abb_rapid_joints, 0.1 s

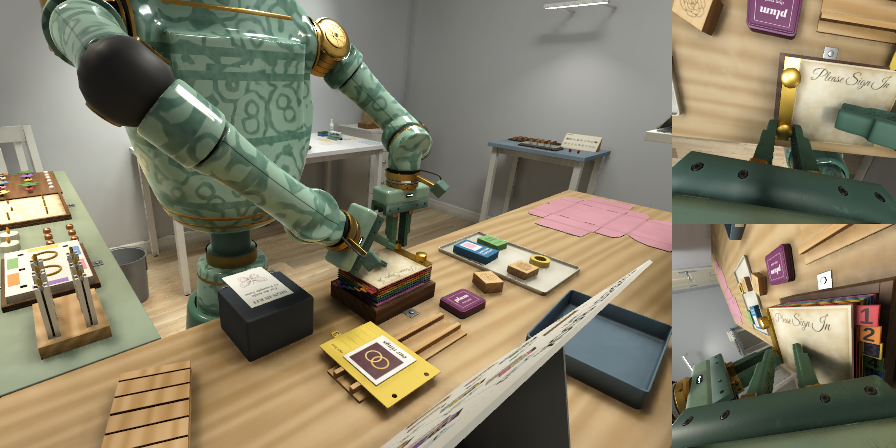R joints 84 7 -129 87 -116 -9 -71, 391 134 897, 0 84 -54, -1 -54 -84, 25. L joints 33 42 -50 120 93 -126 95, 359 207 892, 1 0 -100, -12 -99 0, 21. Torso joints 390. Base. Camera 834 -365 1212, -71 60 -36, 64 77 3
T_ROB_R: MoveAbsJ [84.5,7.1,-128.6,87.2,-116.4,-8.7,-71.2], vmax, fine, tool0;
T_ROB_R: g_MoveTo 25.3;
T_ROB_L: MoveAbsJ [33.4,42.4,-50.4,119.6,93.3,-125.7,94.8], vmax, fine, tool0;
T_ROB_L: g_MoveTo 20.9;
Set_torso [390.1];
Set_base [0.0,0.0,0.0];

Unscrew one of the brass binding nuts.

T_ROB_R: MoveAbsJ [84.4,7.0,-128.7,87.0,-116.4,-8.6,-71.2], vmax, fine, tool0;
T_ROB_R: g_MoveTo 25.9;
T_ROB_L: MoveAbsJ [34.0,42.5,-50.9,119.3,93.6,-125.6,124.9], vmax, fine, tool0;
T_ROB_L: g_MoveTo 0.0;
Set_base [0.1,0.0,0.0];
